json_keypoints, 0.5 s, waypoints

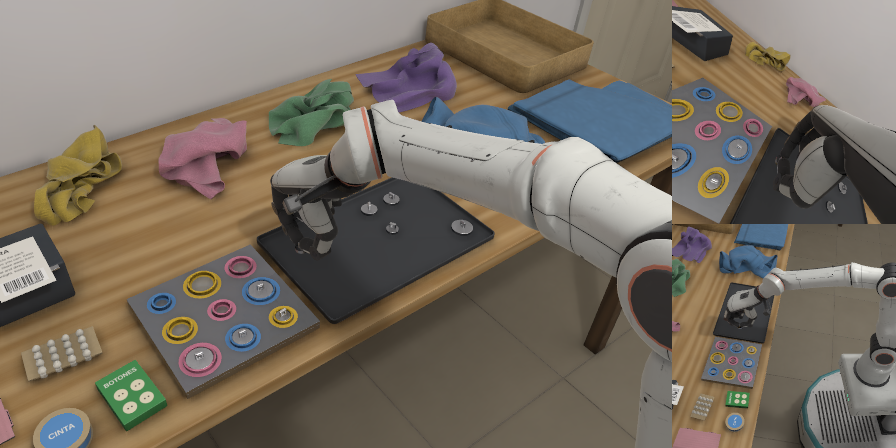R 662 -142 845, -1 0 -100, 98 -21 -1, 0, tips 24 55 154, 27 77 156, 9 63 92, -14 60 82, -31 58 74. Camera 138 383 1529, 50 -57 -65, -74 -67 2
{"arm": {"points": [662.8, -142.1, 965.2, 652.2, -139.9, 845.2, 671.7, -144.1, 845.1], "thumb": [24.3, 54.6, 153.6], "index": [26.6, 77.0, 156.0], "middle": [9.5, 63.4, 92.1], "ring": [-14.4, 59.5, 81.9], "little": [-31.0, 58.4, 74.1]}}

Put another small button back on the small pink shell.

{"arm": {"points": [686.8, -29.1, 957.6, 676.4, -25.4, 837.7, 695.5, -31.5, 837.5], "thumb": [24.4, 57.2, 152.8], "index": [26.6, 75.0, 155.2], "middle": [9.5, 63.4, 92.0], "ring": [-14.2, 59.0, 82.1], "little": [-30.5, 58.5, 74.4]}}
